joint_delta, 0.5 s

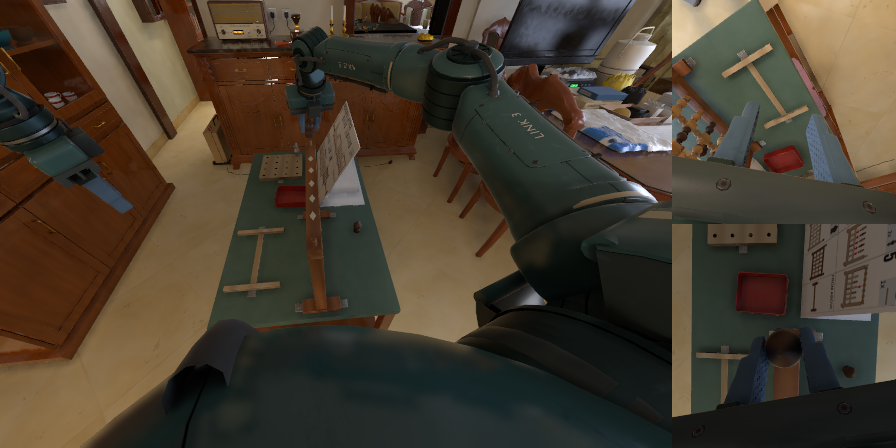R joints 100 20 -103 46 -90 68 -148, 712 -218 364, 43 -4 -90, -8 -100 0, 29. L joints 85 38 -66 83 -94 104 -18, 539 207 382, 6 -11 -99, 88 48 0, 44. Torso joints 484. Base. Head -24 48. Camera 101 -32 650, 61 -27 -74, -40 -91 0

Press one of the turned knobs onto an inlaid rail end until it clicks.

R490501497506495489509486 B500500500 E501500
